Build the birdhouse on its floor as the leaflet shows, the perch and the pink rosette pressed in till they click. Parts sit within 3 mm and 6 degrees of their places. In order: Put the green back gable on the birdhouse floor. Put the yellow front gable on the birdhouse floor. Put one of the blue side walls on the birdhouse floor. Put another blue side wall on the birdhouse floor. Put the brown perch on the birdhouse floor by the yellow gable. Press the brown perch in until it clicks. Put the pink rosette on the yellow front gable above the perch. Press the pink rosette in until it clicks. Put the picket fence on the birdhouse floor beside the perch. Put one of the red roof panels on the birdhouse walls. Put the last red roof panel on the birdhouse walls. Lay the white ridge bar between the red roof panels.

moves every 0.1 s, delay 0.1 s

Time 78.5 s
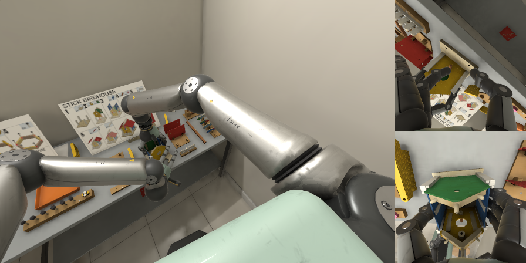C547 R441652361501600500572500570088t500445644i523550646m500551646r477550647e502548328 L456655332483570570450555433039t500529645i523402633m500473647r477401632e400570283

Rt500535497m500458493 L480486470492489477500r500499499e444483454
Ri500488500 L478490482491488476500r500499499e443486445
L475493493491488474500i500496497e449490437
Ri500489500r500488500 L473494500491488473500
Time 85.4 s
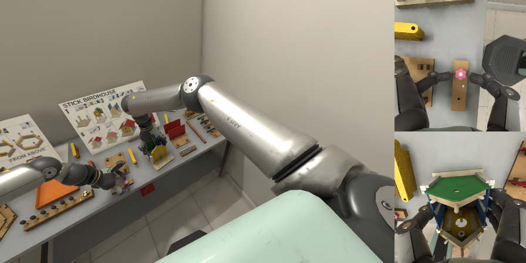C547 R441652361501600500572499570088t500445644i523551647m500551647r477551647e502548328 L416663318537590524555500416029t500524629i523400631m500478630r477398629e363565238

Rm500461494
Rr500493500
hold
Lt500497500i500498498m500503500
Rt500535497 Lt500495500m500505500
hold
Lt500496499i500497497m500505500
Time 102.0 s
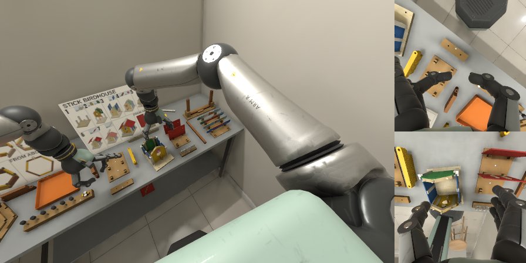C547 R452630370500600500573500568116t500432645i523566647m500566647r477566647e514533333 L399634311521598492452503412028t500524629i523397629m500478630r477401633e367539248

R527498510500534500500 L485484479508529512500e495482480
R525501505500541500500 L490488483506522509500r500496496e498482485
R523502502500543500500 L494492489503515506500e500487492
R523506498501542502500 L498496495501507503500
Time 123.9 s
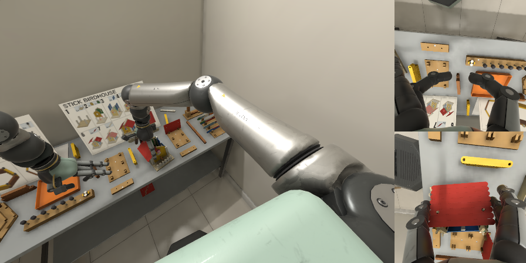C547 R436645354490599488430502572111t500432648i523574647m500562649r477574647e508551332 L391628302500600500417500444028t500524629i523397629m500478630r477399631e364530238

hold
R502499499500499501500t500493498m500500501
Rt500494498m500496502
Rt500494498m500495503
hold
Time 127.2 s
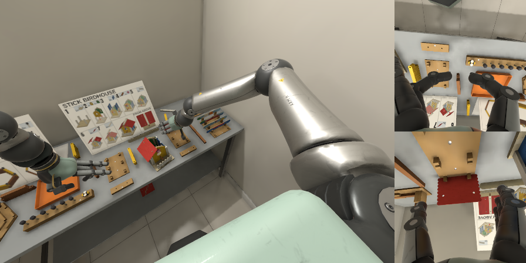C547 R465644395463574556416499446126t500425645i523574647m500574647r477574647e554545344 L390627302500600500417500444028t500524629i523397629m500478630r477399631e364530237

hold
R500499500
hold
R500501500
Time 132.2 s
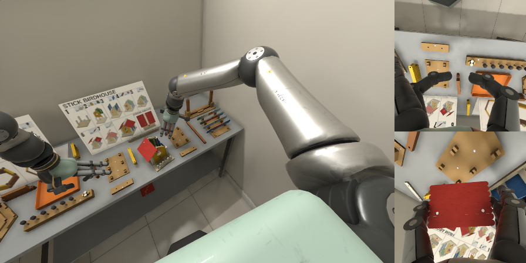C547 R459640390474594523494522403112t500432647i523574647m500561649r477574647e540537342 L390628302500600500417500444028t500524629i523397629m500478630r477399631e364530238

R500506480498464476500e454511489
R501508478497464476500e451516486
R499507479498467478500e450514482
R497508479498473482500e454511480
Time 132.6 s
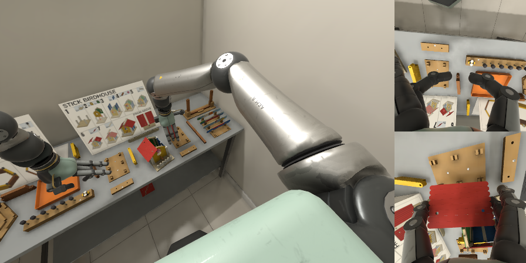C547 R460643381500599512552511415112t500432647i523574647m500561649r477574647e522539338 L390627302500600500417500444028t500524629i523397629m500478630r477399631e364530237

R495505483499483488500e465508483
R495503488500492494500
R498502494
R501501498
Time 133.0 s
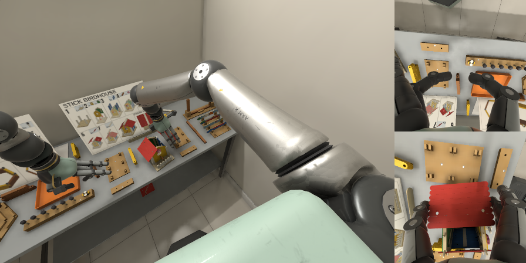C547 R458645375512598512570500429112t500432647i523574647m500561649r477574647e509542332 L391627302500600500417500444028t500524629i523397629m500478630r477399631e364530238

hold
hold
R498498495
R495496491500500501500
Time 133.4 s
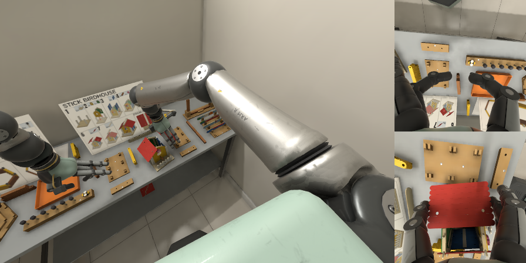C547 R457645375512598512570500429112t500432647i523574647m500561649r477574647e508542331 L390627302500600500417500444028t500524629i523397629m500478630r477399631e364530238

R490494486499500502500
R488493483499500502500
R487495484499500502500
R489498486
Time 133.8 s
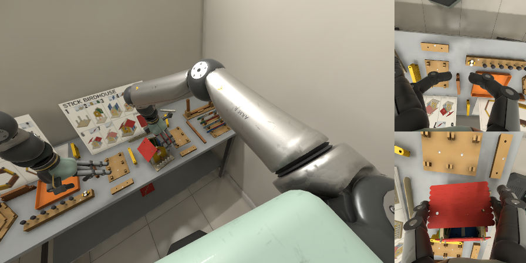C547 R452643369510599512570501429112t500432647i523574647m500561649r477574647e507540331 L390627302500600500417500444028t500524629i523397629m500478630r477399631e364530238

R493500491
R497501495
R501501498
hold
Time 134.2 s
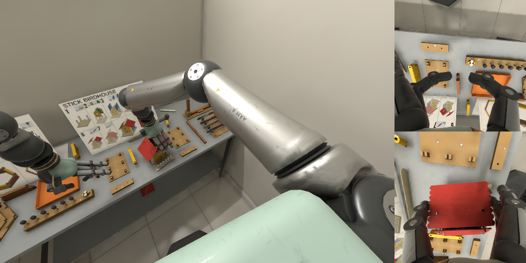C547 R449643366509599511570501429112t500432647i523574647m500561649r477574647e505541330 L391627302500600500417500444028t500524629i523397629m500478630r477399631e364530238

hold
R501499499
hold
R501500498
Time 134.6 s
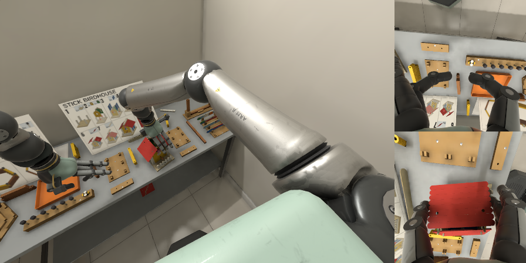C547 R449644366509599511570501429112t500432647i523574647m500561649r477574647e505541330 L391627302500600500417500444028t500524629i523397629m500478630r477399631e364530238

R500501498
R499503497
R499503497
R500503497
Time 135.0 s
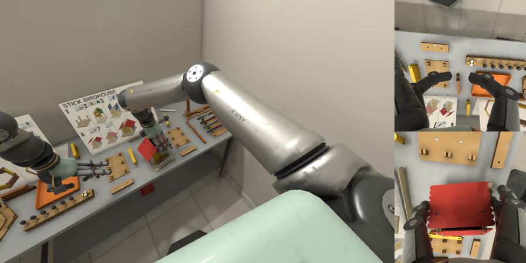C547 R448645365509599511570501429112t500432647i523574647m500561649r477574647e504542329 L391627302500600500417500444028t500524629i523397629m500478630r477399631e364530238

R500502498
R501501498
hold
hold
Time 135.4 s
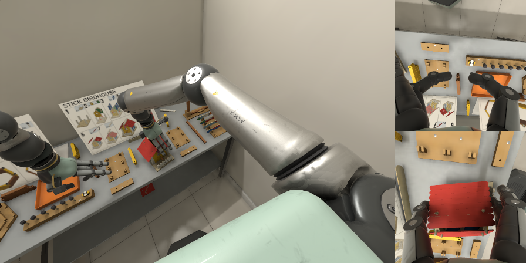C547 R448646365509599511570501429112t500432647i523574647m500561649r477574647e504542329 L391627302500600500417500444028t500524629i523397629m500478630r477399631e364530238

hold
Rt500493498m500500501
Rm500496502
hold
Rm500501501
Rt500500501m500503500
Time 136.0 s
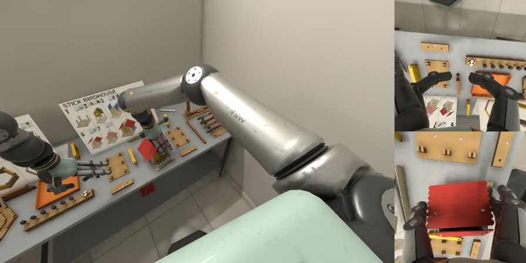C547 R448646365509599511570501429119t500425645i523574647m500562651r477574647e504542329 L391627302500600500417500444028t500524629i523397629m500478630r477399631e364530238

Rt500501500m500505499
Rt500501500m500508498
Rt500499499m500510497
Rt500496498m500511496
Rt500496498
hold
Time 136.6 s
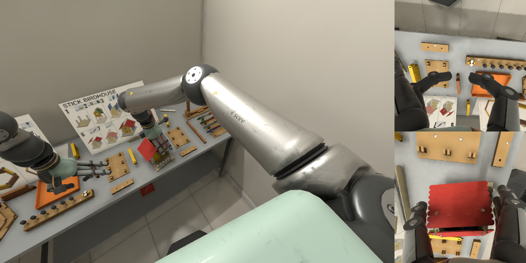C547 R448646365509599511570501429126t500425645i523574647m500572648r477574647e504542329 L391627302500600500417500444028t500524629i523397629m500478630r477399631e364530238

Rt500498499
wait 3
R502499499
Rt500499500
hold
hold
R502494499
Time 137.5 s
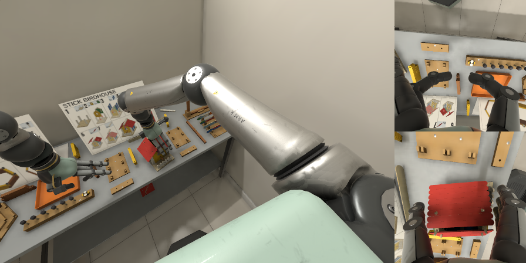C547 R448646365509599511570501429126t500421644i523574647m500576646r477574647e504542329 L391627302500600500417500444028t500524629i523397629m500478630r477399631e364530238

R502487499
R503477500
R506471503499500501500
R513468511496500503500
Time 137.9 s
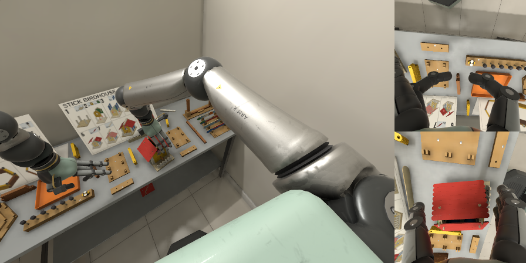C547 R448639365509599511570502429126t500421644i523574647m500576646r477574647e505539329 L391627302500600500417500444028t500524629i523397629m500478630r477399631e364530238

R519471518492500506500
R521479520492500507500
R517487516494500505500
R509494507497499503500
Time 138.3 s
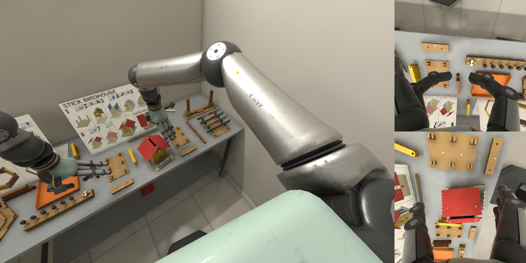C547 R455629372501600502570500429126t500421644i523574647m500576646r477574647e515532334 L390627302500600500417500444028t500524629i523397629m500478630r477399631e364530238

R503497501499500501500
hold
hold
hold
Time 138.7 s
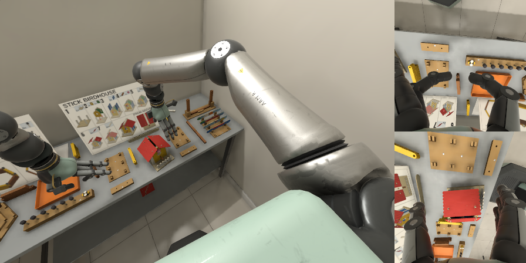C547 R456628374500600500570500429126t500421644i523574647m500576646r477574647e517532335 L390627302500600500417500444028t500524629i523397629m500478630r477399631e364530238

hold
R502500499
R502500499
R502500499
hold
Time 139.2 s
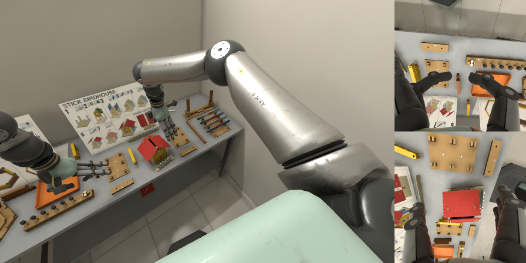C547 R456628374500600500570500429126t500421644i523574647m500576646r477574647e517532335 L390627302500600500417500444028t500524629i523397629m500478630r477399631e364530238

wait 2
Ri500502499r500502499
Rt500501500i500509496r500509496
Rt500502500i500516492m500499500r500517491
Rt500503501i500522487r500518490
Rm500499501r500513492
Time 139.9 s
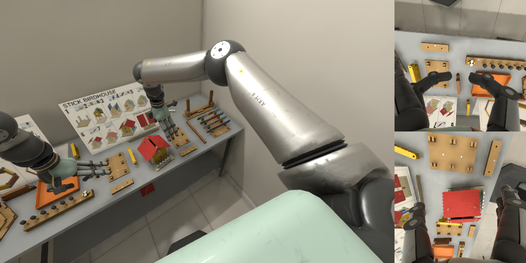C547 R456628374500600500570500429126t500422644i523582644m500575646r477582643e517532335 L390627302500600500417500444028t500524629i523397629m500478630r477399631e364530238

Ri500510493r500513490
Ri500506495r500510492
Ri500504496m500499500
hold
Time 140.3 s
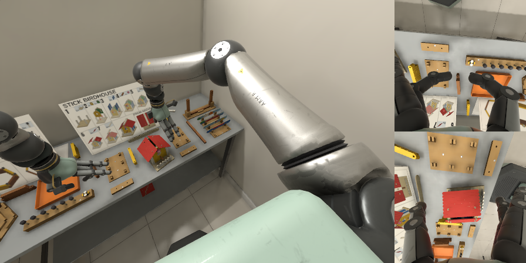C547 R456628374500600500570500429126t500424645i523598633m500575647r477599632e517532335 L390627302500600500417500444028t500524629i523397629m500478630r477399631e364530238

R502499500500501500500t500504500i500503497m500496500
R504500503500503500500t500507500m500493500
R506501507500506500500t500510500m500491500
R507503512500510500500t500510500m500490500
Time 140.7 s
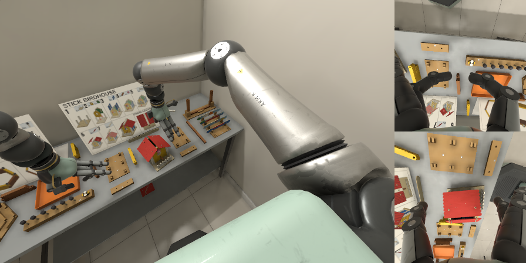C547 R457628374500600500569500427124t500428645i523599633m500570647r477603629e517532335 L390627302500600500417500444028t500524629i523397629m500478630r477399631e364530238

R508503515500513500500t500509500m500490500
R509503516500514500500t500508499m500490499
R508502513500511500500t500506499m500490499
R506501509500508500500t500506500m500490500
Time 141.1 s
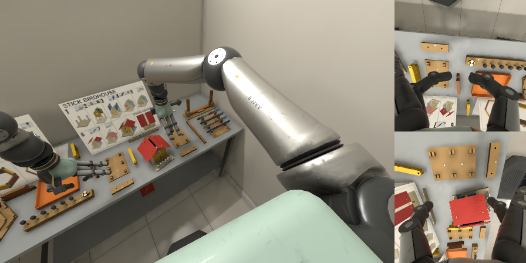C547 R459629381500600499555499417100t500439645i523599632m500557647r477603629e516536335 L390627302500600500417500444028t500524629i523397629m500478630r477399631e364530238

R504500505501505500500t500507500m500489499
Rt500508500m500489495
Rt500509500m500488490
Rt500509500m500489487
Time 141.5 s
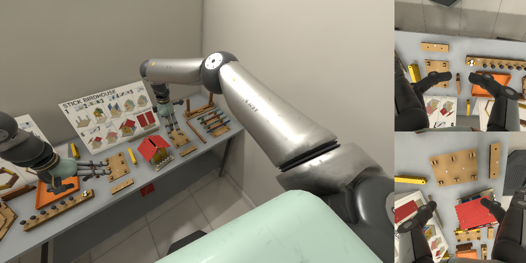C547 R460630384500600500548500412080t500446645i523599632m500544645r477603629e515538335 L390627302500600500417500444028t500524629i523397629m500478630r477399631e364530237

Rt500509497m500490489
Rt500509493m500490493
Rt500509490m500490497
R502499498t500509487m500494499
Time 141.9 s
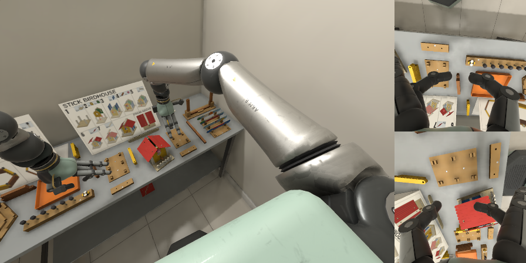C547 R460630384500600500548500412055t500456643i523599632m500530631r477603629e515538335 L390627302500600500417500444028t500524629i523397629m500478630r477399631e364530237

Rt500509489m500496500
Rt500509493
Rt500508497
Rt500507500
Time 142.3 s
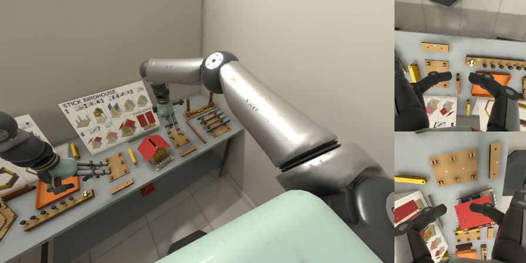C547 R460630384500600500548500412037t500468629i523599632m500523631r477603629e515538335 L390627302500600500417500444028t500524629i523397629m500478630r477399631e364530237

Rt500497503m500498500
Rt500503501i500503498m500499500
R503499498 B501499501
R505499498500501501500i500503497m500501500 B501499503
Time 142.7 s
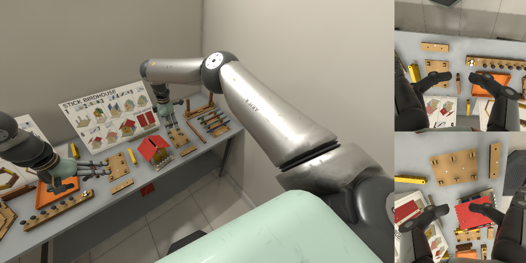C547 R460630384500600500548500412032t500472630i523600632m500522631r477603629e515538335 L390627302500600500417500444028t500524629i523397629m500478630r477399631e364530237

R507499498 B501499505
R508499498500501500500 B502498506
R509499497500502500500 B503497508
R510499498500502500500 B503497509
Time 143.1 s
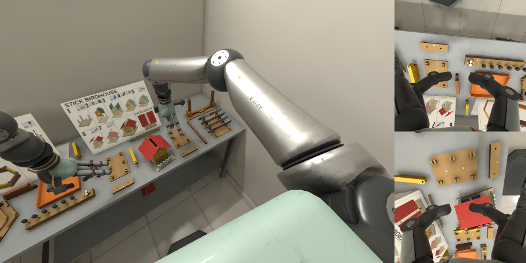C547 R462630383500600500547500412030t500475629i523602629m500523631r477603629e518537336 L390627302500600500417500444028t500524629i523397629m500478630r477399631e364530238

R512500498500502500500 B504497510
R513499496500502500500 B504496511
R514499496500503500500 B505495513
R515499496500503500500 B505495514
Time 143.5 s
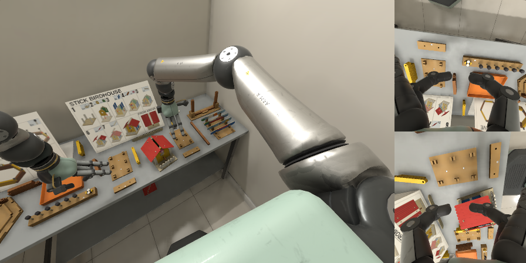C547 R467630382500600500544500410030t500475629i523602629m500523631r477603629e524535338 L390627302500600500417500444028t500524629i523397629m500478630r477399631e364530238

R516499496500503500500 B505495515
R518500495499503500500 B506494517
R518499494499503500500 B507494518
R519499495500504500500 B507494519
